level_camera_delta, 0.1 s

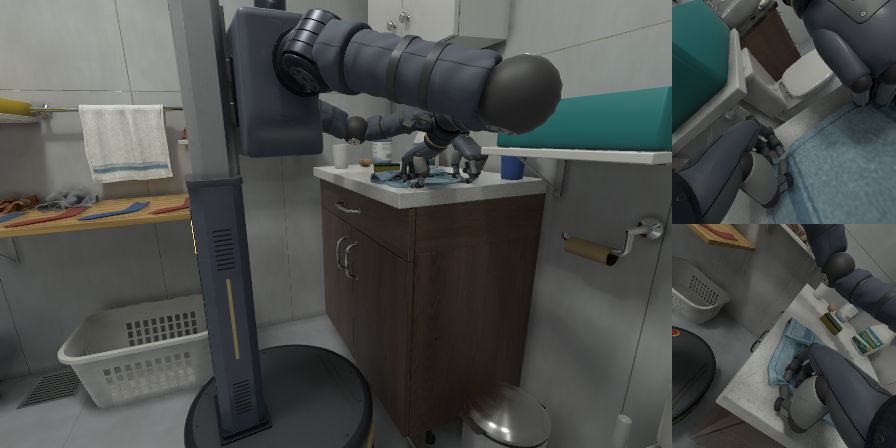R 196 145 865, -4 99 10, -38 -10 92, 0, tips 18 38 104, 19 55 105, 6 45 63, -10 42 56, -22 41 51. L 353 144 931, -4 100 9, -38 -10 92, 0, tips 18 -39 105, 19 -56 106, 6 -45 63, -10 -42 56, -22 -42 51. Base. Camera 1000, -1 26 97, 100 3 0

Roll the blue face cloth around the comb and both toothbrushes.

R500501500500500500500t501506498i500495499m500500500r500501500l500500499 L500501500500500500500t501494498i501506498m500500500r500499500l500500500 B500500500
